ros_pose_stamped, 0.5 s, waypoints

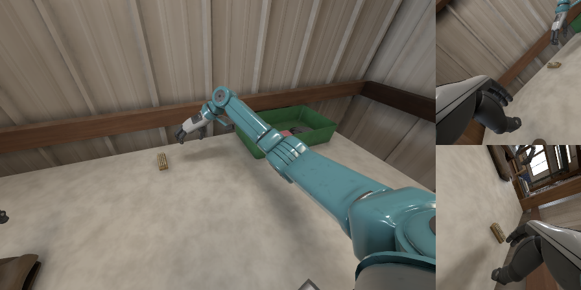R 691 -247 109, 40 -2 -91, 18 98 6, 64, tips 15 7 124, 21 87 126, 4 86 125. L 522 243 176, 38 -14 -91, -86 31 -41, 37, tips 15 -21 124, 21 -73 125, 4 -73 125. Base. Head -32 38. Camera 168 -46 509, 67 -42 -62, -53 -85 0
right_pose: {position: {x: 0.6913, y: -0.2467, z: 0.1091}, orientation: {x: 0.095, y: 0.974, z: 0.010, w: 0.207}}
right_gripper: {position: 0.0640}
right_thumb: {thumb_x: 0.0150, thumb_y: 0.0074, thumb_z: 0.1244}
right_index: {index_x: 0.0207, index_y: 0.0866, index_z: 0.1255}
right_middle: {middle_x: 0.0043, middle_y: 0.0863, middle_z: 0.1254}
left_pose: {position: {x: 0.5218, y: 0.2433, z: 0.1760}, orientation: {x: -0.562, y: 0.800, z: -0.173, w: 0.119}}
left_gripper: {position: 0.0373}
left_thumb: {thumb_x: 0.0146, thumb_y: -0.0205, thumb_z: 0.1241}
left_index: {index_x: 0.0210, index_y: -0.0729, index_z: 0.1253}
left_middle: {middle_x: 0.0037, middle_y: -0.0728, middle_z: 0.1252}
base: {forward: 0.0000, left: 0.0000, turn_left: 0.000}
head: {pan: -0.558, tilt: 0.664}

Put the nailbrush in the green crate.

right_pose: {position: {x: 0.6908, y: -0.2476, z: 0.1094}, orientation: {x: 0.095, y: 0.974, z: 0.010, w: 0.207}}
right_gripper: {position: 0.0645}
right_thumb: {thumb_x: 0.0150, thumb_y: 0.0078, thumb_z: 0.1252}
right_index: {index_x: 0.0208, index_y: 0.0862, index_z: 0.1256}
right_middle: {middle_x: 0.0043, middle_y: 0.0862, middle_z: 0.1254}
left_pose: {position: {x: 0.5216, y: 0.2434, z: 0.1762}, orientation: {x: -0.558, y: 0.803, z: -0.174, w: 0.118}}
left_gripper: {position: 0.0369}
left_thumb: {thumb_x: 0.0147, thumb_y: -0.0203, thumb_z: 0.1241}
left_index: {index_x: 0.0210, index_y: -0.0730, index_z: 0.1252}
left_middle: {middle_x: 0.0038, middle_y: -0.0729, middle_z: 0.1251}
base: {forward: 0.0312, left: 0.1136, turn_left: 0.000}
head: {pan: -0.556, tilt: 0.664}
